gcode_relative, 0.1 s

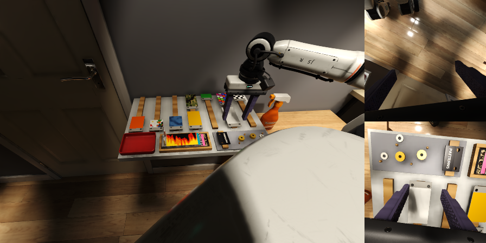R 311 -480 61, 0 1 -100, 64 77 1, 68. L 405 245 255, 0 0 -100, 0 100 0, 128. Base. Head -40 46. Camera 131 -53 459, 53 -45 -72, -65 -76 0

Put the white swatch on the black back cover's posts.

T1 G91 G1 X0.2 Y-1.6 Z-1.5 A-0.1 B0.0 C0.2 S68.4
